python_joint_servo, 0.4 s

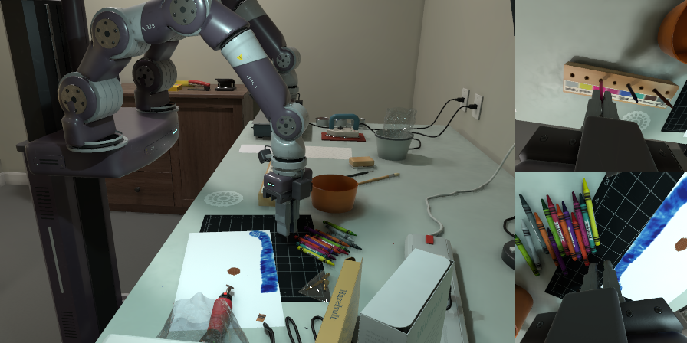R joints 9 37 27 81 0 36 31, 493 -258 40, -1 0 -100, -64 -77 1, 12. L joints -11 25 21 94 0 41 11, 462 111 123, 0 0 -100, 0 -100 0, 7. Torso joints 623. Base. Camera 539 -1031 442, -13 93 -34, 99 13 -1
right.servo_j([0.158, 0.637, 0.467, 1.412, -0.004, 0.634, 0.539])
right.gripper.move(0.012)
left.servo_j([-0.192, 0.429, 0.358, 1.634, -0.005, 0.722, 0.197])
left.gripper.move(0.007)
torso.move(0.623)
base.move(0.000, 0.000, 0.000)

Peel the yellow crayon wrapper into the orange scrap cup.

right.servo_j([0.159, 0.690, 0.484, 1.386, -0.004, 0.586, 0.538])
left.servo_j([-0.192, 0.446, 0.374, 1.634, -0.006, 0.688, 0.197])
left.gripper.move(0.004)
